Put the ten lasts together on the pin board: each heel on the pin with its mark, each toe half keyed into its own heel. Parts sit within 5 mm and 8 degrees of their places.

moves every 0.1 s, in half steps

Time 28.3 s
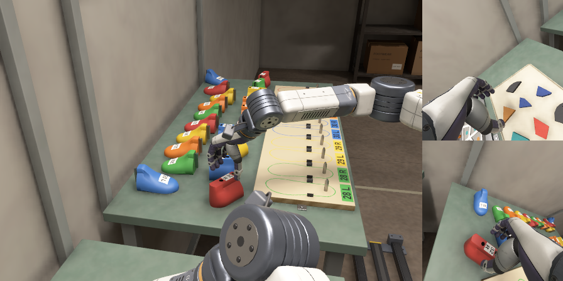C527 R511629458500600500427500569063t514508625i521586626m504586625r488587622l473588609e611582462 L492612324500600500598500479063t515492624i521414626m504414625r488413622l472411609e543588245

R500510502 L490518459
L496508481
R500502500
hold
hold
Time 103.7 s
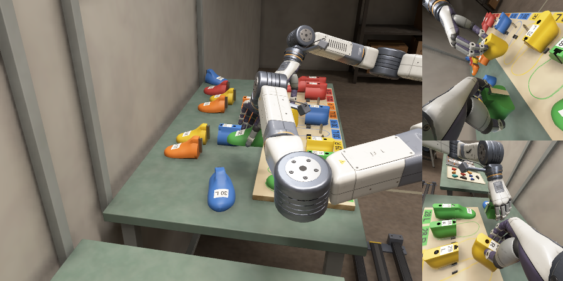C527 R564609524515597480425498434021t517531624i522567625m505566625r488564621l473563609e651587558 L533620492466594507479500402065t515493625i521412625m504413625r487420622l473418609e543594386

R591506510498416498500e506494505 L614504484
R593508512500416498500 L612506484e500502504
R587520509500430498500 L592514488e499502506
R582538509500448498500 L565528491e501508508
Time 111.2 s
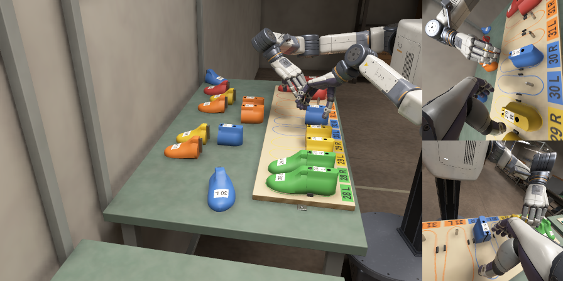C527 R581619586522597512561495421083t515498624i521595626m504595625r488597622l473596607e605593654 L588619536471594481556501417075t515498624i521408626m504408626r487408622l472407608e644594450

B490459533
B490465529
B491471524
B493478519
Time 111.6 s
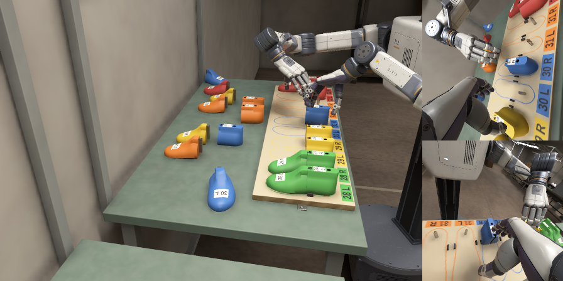C527 R584619590521597513567495426083t515498624i521595626m504595625r488597622l473596607e602593661 L595619541472594479563501422075t515498624i521408626m504408626r487408622l472407608e659594461

B495484515
B498493510
hold
hold
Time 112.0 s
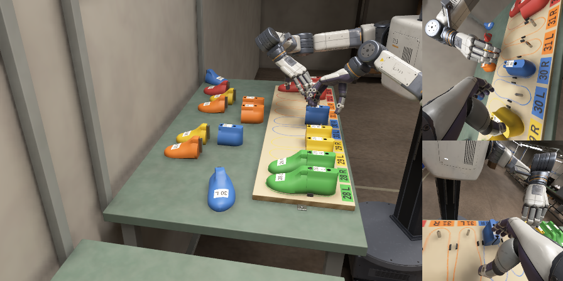C527 R585619590521597514570495429083t515498624i521595626m504595625r488597622l473596607e601593662 L598619542473594478566501425075t515498624i521408626m504408626r487408622l472407608e664594464

hold
hold
hold
hold
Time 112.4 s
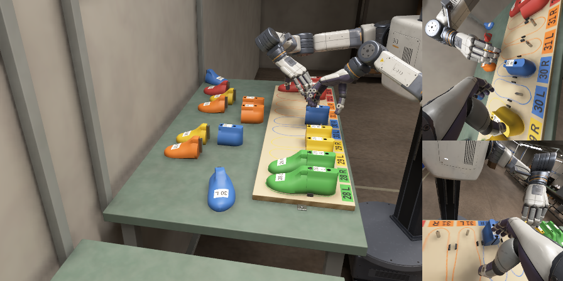C527 R585619590521597514570495429083t515498624i521595626m504595625r488597622l473596607e601593661 L598619542473594478566501424075t515498624i521408626m504408626r487408622l472407608e664594463

hold
R490500515498504502500 L495500506500502500500t500496500i500503500m500503500r500503500l500504501
R480500534495510506500 L490500515500506500500t500495500i500504500m500505500r500505500
R465500563493520511500 L481500526500510500500t500495500i500504500m500505500
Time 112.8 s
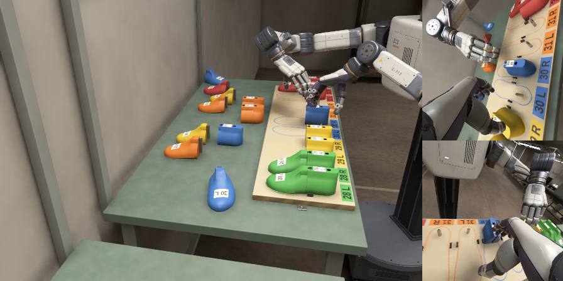C527 R583619593519597512568496427083t515498624i521595626m504595625r488597622l473596607e602593665 L597619543473594478564501423069t515495624i521411626m504411626r487411622l473413610e662594464

R455502584490526515500 L474502535500516500500t500494500m500501500
R445502597488530517500 L467502547500520500500t501483499i499508500m500504499
R443502602488532519500e536498594 L460502556498524500500t500501500i500501500m500501500l499498499
R443500602490532519500 L455502560498526500500t500505500i500499500
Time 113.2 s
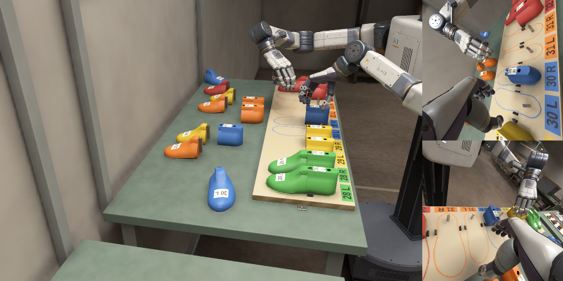C527 R572619611510600501552496415083t515498624i521595626m504595625r488597622l473596607e607594683 L590619552471594482554500416053t516484624i521417626m504415625r487413622l473415610e653596470

R443502604492534521500 L455502562500526500500
R441502602492534521500 L455502562500526500500l499495499
R443502600494532521500 L455502562500526500500
R443502600496532522500e542492559 L455502560500526500500l500497499
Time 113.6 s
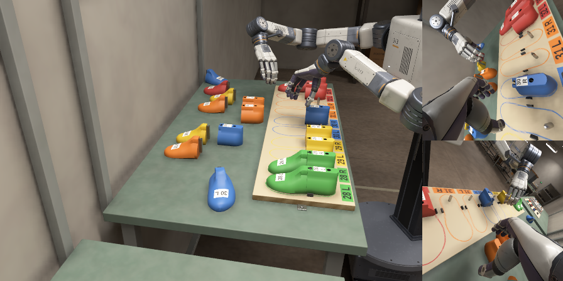C527 R559620631494600495531497405083t515498624i521595626m504595625r488597622l473596607e616594698 L581620564468594487537499407063t515492624i521414626m504414626r487413622l473413610e642597480

R443504600497532524500 L455502560500526500500l500497499
R443500600497532524500 L455502560500526500500
R443502598500532522500 L455502562500526500500l499496499
R443502597500532522500 L455502560500526500500
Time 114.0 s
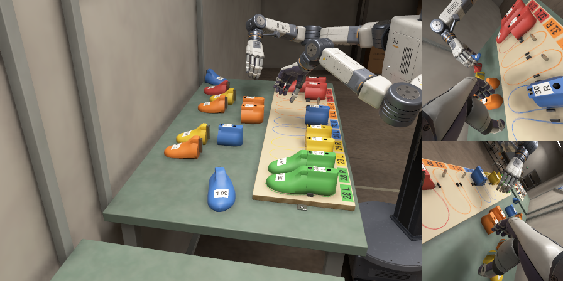C527 R546620652477597496509498400083t515498624i521595626m504595625r488597622l473596607e623593708 L571620577467594493519499402064t515493624i521414626m504414626r487413622l473412609e632597492

R441504598502534522500 L455502562500528502500
R443502598504534523500 L455502560500526502500l500501500
R443502598504532523500 L455502562500526500500l500501500
R441502598506532523500e520494516 L453504561500526500500
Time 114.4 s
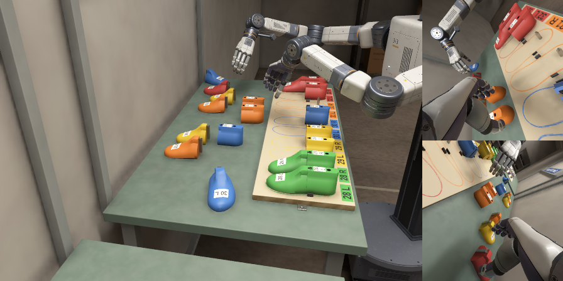C527 R533620672463593504485499401083t515498624i521595626m504595625r488597622l473596607e628594712 L561620590466594499500499400064t515493624i521414626m504414626r487413622l472411609e624597506

R441504596508534523500 L453504561500526500500
R442502594510532523500 L453506559500526502500
R442504594510532521500 L453508559498526502500
R442508594510532521500 L456514558498524502500
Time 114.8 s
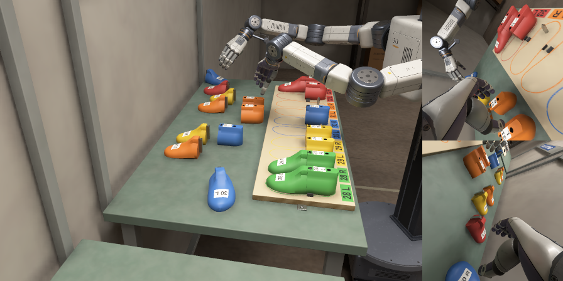C527 R520621693451585519463500407083t515498624i521595626m504595625r488597622l473596607e629593714 L552622602466594505481498402064t515493624i521414626m504414626r487413622l472411609e618594524

R440514592510532519500 L460520554500522500500e488468593
R444526587510528517500 L469528543e492472572
R452536575509520513500 L477530526500504502500e499486544
R469542545505510507500 L489528511e500498520
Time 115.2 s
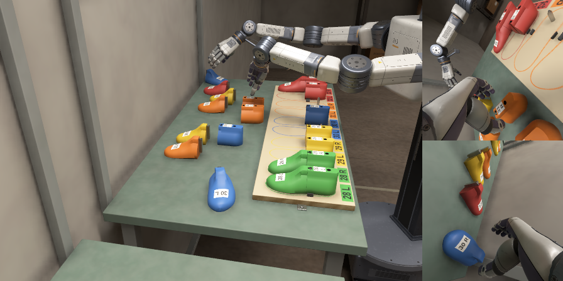C527 R509626712447578534446500416083t515498624i521595626m504595625r488597622l473596607e625595710 L545627612467594508471498404064t515493624i521414626m504414626r487413622l472411609e617590540

R484538516504504502500 L496522502e500500502
R496524502 L498512498
hold
hold
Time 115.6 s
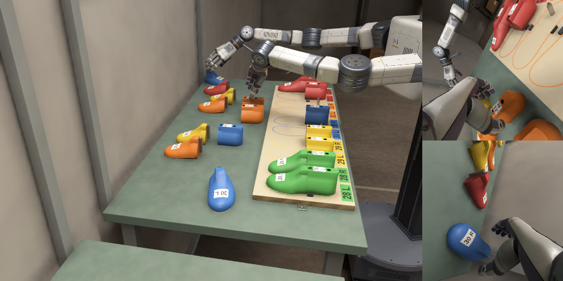C527 R507631714447577536444501417083t515498624i521595626m504595625r488597622l473596607e624597708 L544630612467594508471498404064t515493624i521414626m504414626r487413622l472411609e617589540

hold
hold
R500530500498500500500 L500512500500498500500t500488500i500511500m500512500r500512500l500513500
R500558500 L502522502e500506496
